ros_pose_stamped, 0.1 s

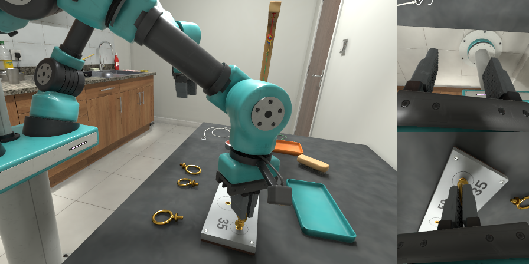R 771 -137 69, 0 0 -100, -79 -62 0, 5. L 520 261 200, 7 -1 -100, -13 -99 0, 65. Camera 773 -498 331, -24 91 -33, 96 28 6
right_pose: {position: {x: 0.7707, y: -0.1369, z: 0.0688}, orientation: {x: 0.900, y: -0.437, z: 0.001, w: 0.000}}
right_gripper: {position: 0.0050}
left_pose: {position: {x: 0.5199, y: 0.2610, z: 0.2002}, orientation: {x: 0.997, y: -0.064, z: 0.036, w: 0.001}}
left_gripper: {position: 0.0654}

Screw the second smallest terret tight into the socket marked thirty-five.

right_pose: {position: {x: 0.7708, y: -0.1369, z: 0.0699}, orientation: {x: 0.778, y: -0.628, z: -0.003, w: -0.002}}
right_gripper: {position: 0.0000}
left_pose: {position: {x: 0.5198, y: 0.2611, z: 0.2002}, orientation: {x: 0.997, y: -0.064, z: 0.036, w: 0.001}}
